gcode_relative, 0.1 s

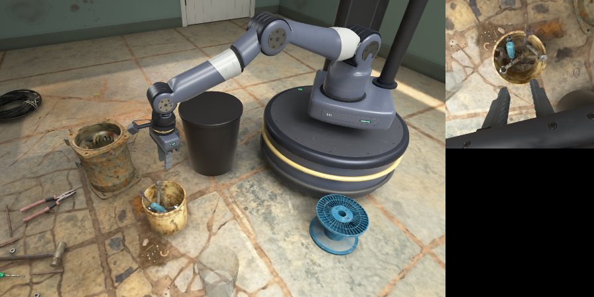R 538 -500 303, 6 -8 -99, -58 -82 3, 33. Camera 1075 -112 889, -72 -26 -64, -34 94 0

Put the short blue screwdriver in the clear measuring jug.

G4 P0
